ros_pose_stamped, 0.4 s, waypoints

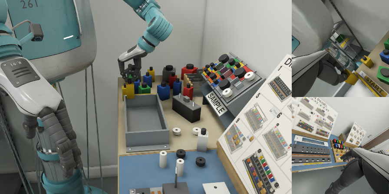R 508 -253 272, 0 0 -100, 100 0 0, 96, tips 15 -12 123, 21 106 124, 4 106 125. L 209 233 138, -2 -2 -100, 81 59 -3, 2, tips 16 -35 124, 17 -59 125, 6 -45 63. Base. Camera 814 -390 512, -57 68 -46, 77 64 -1
right_pose: {position: {x: 0.5076, y: -0.2535, z: 0.2722}, orientation: {x: 0.707, y: 0.707, z: 0.000, w: 0.000}}
right_gripper: {position: 0.0960}
right_thumb: {thumb_x: 0.0150, thumb_y: -0.0120, thumb_z: 0.1231}
right_index: {index_x: 0.0212, index_y: 0.1056, index_z: 0.1243}
right_middle: {middle_x: 0.0040, middle_y: 0.1063, middle_z: 0.1253}
left_pose: {position: {x: 0.2092, y: 0.2326, z: 0.1383}, orientation: {x: -0.455, y: -0.891, z: 0.014, w: 0.004}}
left_gripper: {position: 0.0020}
left_thumb: {thumb_x: 0.0159, thumb_y: -0.0347, thumb_z: 0.1241}
left_index: {index_x: 0.0171, index_y: -0.0589, index_z: 0.1255}
left_middle: {middle_x: 0.0065, middle_y: -0.0445, middle_z: 0.0631}
base: {forward: 0.0000, left: 0.0000, turn_left: 0.000}

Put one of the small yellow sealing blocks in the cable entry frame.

right_pose: {position: {x: 0.5075, y: -0.2534, z: 0.2723}, orientation: {x: 0.707, y: 0.707, z: 0.000, w: 0.000}}
left_pose: {position: {x: 0.2086, y: 0.2321, z: 0.1123}, orientation: {x: -0.454, y: -0.891, z: 0.017, w: 0.015}}
left_gripper: {position: 0.0004}
left_thumb: {thumb_x: 0.0183, thumb_y: -0.0497, thumb_z: 0.1190}
left_index: {index_x: 0.0187, index_y: -0.0443, index_z: 0.1202}
left_middle: {middle_x: 0.0065, middle_y: -0.0446, middle_z: 0.0631}
base: {forward: 0.0000, left: -0.0001, turn_left: 0.000}
